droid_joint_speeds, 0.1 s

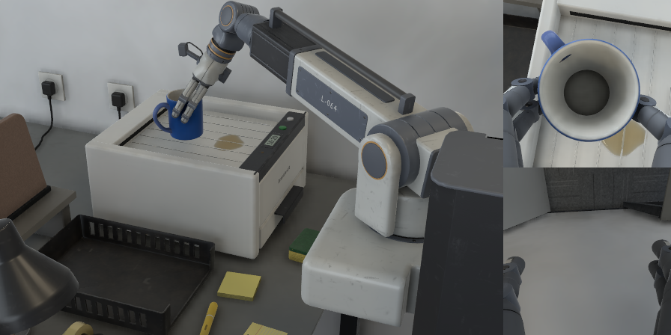R joints -16 111 251 0 -111 -74, 651 8 446, 0 0 -100, 0 100 0, 126, tips 0 -75 146, 12 74 147, -12 74 147. L joints 53 97 123 -20 -75 134, 360 724 304, -5 49 -87, 99 11 0, 69, tips 0 45 145, 12 -43 146, -12 -41 146. Torso joints 687. Camera -1013 28 962, 82 33 -47, 37 -93 0

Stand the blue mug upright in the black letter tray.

[0.00, 0.00, 0.000, 0.00, 0.00, 0.00, 0.00, 0.000, 0.000, 0.000, 0.000, 0.000, 0.000, 0.000, 0.000, 0.000, 0.00, 0.00, 0.000, 0.00, 0.00, 0.00, 0.56, 0.000, 0.000, 0.000, 0.000, 0.000, 0.000, 0.000, 0.000, 0.000, 0.000]
